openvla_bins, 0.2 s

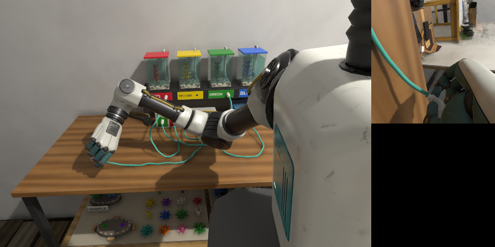R -276 119 688, -62 75 22, 26 46 -85, 0, tips 17 36 105, 19 57 108, 7 45 63, -10 43 56, -22 42 51. Base. Camera 466, -4 -88 -48

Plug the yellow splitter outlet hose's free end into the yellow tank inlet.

158 129 114 128 122 126 0 128 128 128 128 128 128 128 128 128 128 128 128 128 128 128 128 128 128
